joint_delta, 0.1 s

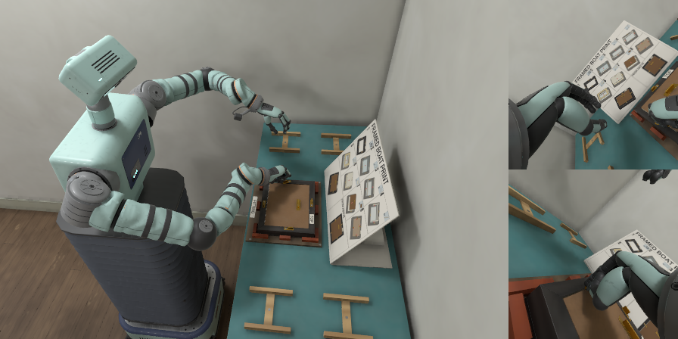R joints 67 10 -73 76 19 -55 86, 531 172 42, 35 24 -91, 75 50 42, 0, tips 18 37 68, 15 40 105, 5 37 63. L joints 42 68 -25 127 65 -83 76, 511 244 222, 33 -5 -94, -93 13 -34, 21, tips 13 -22 104, 20 -56 106, 6 -56 105. Torso joints 281. Base. Camera 572 -753 1017, -12 70 -70, 99 12 -4

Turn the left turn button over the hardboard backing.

R544547448478529662423500t501500500i500501500m500500500 L502496497496498499499500t500500500m500500500 B500500500
